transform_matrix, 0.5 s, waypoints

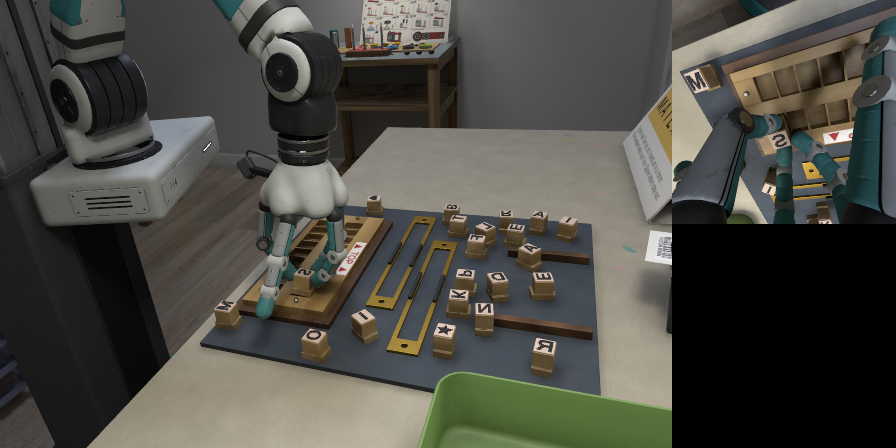R 401 -244 52, -10 -6 -99, 99 4 -10, 20, tips 0 -18 147, 108 -35 134, 10 13 146, -11 16 147, -108 -35 133. Base. Camera 523 -822 408, -12 89 -45, 99 8 -10
matrix: -0.046 0.994 -0.102 0.401 0.998 0.041 -0.056 -0.244 -0.052 -0.105 -0.993 0.052; gripper: 0.020; thumb: 0.000 -0.018 0.147; index: 0.108 -0.035 0.134; middle: 0.010 0.013 0.146; ring: -0.011 0.016 0.147; little: -0.108 -0.035 0.133
base: 0.000 0.000 0.000

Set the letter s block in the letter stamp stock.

matrix: -0.047 0.999 0.023 0.397 0.998 0.046 0.048 -0.246 0.047 0.025 -0.999 0.044; gripper: 0.019; thumb: 0.000 -0.017 0.146; index: 0.110 -0.035 0.132; middle: 0.010 0.014 0.147; ring: -0.010 0.015 0.146; little: -0.110 -0.035 0.132
base: 0.000 0.001 0.000
